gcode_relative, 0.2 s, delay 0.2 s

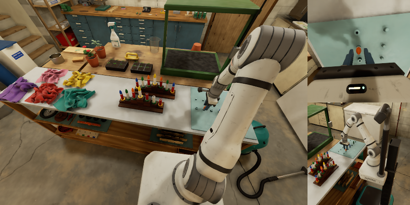R 519 -155 53, 0 0 -100, 100 -7 0, 32. Base. Camera -1 159 707, 62 7 -79, 11 -99 0

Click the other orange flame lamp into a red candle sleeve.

G91 G1 X0.0 Y0.0 Z-3.7
